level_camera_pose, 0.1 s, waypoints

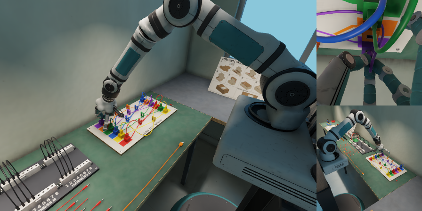R -262 533 700, -35 91 23, -94 -33 -12, 0, tips 0 -9 147, 74 -24 147, 6 7 146, -3 6 145, -112 -36 129. Base. Camera 1367, 4 54 84, 100 -7 0
R434633425465591523406467488000t500500500i500500500m500500500r500500500l500500500 B500500500

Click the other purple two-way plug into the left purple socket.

R434631425469593519405470496000t500503500m492493495r499499500l501500501
